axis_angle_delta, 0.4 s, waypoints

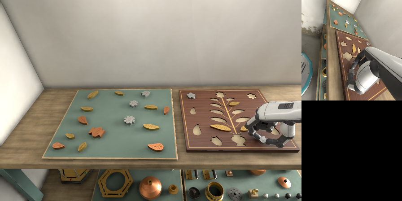R 482 -70 23, -2 0 -100, 43 90 0, 7, tips 25 45 155, 26 84 158, 9 64 89, -14 61 79, -31 59 72. Base. Camera -35 213 605, 74 19 -65, 22 -97 -4

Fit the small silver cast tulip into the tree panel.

position: 0.0 0.0 -0.2; rotation: -0.28 -0.81 -0.51 0.1; gripper: 0.0; thumb: 0.0 0.4 -0.1; index: 0.1 -0.3 -0.1; middle: 0.0 0.0 0.0; ring: 0.0 0.0 0.0; little: 0.1 -0.1 0.0
base: 0.0 0.0 0.0
